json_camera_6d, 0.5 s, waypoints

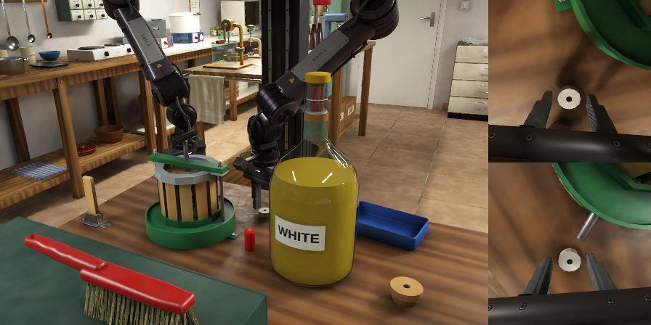R -160 69 1192, 2 94 35, -74 25 -62, 48. L 53 113 1065, 2 93 36, -67 -25 70, 48. Base. Camera 511, -3 -93 -36
{"right": {"position": [-0.160, 0.069, 1.192], "rotation": [0.670, 0.247, -0.700, -0.742, 0.253, -0.621], "gripper": 0.048}, "left": {"position": [0.053, 0.113, 1.065], "rotation": [-0.745, 0.254, -0.617, -0.666, -0.255, 0.701], "gripper": 0.048}, "base": [0.000, 0.000, 0.000]}

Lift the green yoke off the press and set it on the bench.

{"right": {"position": [-0.157, -0.059, 1.112], "rotation": [0.489, 0.266, -0.831, -0.872, 0.147, -0.466], "gripper": 0.048}, "left": {"position": [0.067, 0.002, 1.015], "rotation": [-0.801, -0.007, -0.599, -0.571, -0.292, 0.767], "gripper": 0.045}, "base": [0.000, 0.000, 0.000]}
